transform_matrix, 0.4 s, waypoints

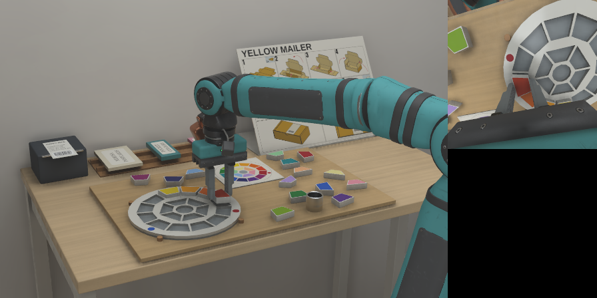R 371 287 48, 0 0 -100, -35 94 0, 31. Camera -981 401 667, 93 -8 -36, -9 -100 0
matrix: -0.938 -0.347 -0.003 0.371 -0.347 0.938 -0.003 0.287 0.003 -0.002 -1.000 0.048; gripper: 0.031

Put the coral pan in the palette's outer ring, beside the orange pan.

matrix: -0.944 -0.331 -0.002 0.371 -0.331 0.944 -0.001 0.287 0.002 0.000 -1.000 0.036; gripper: 0.000
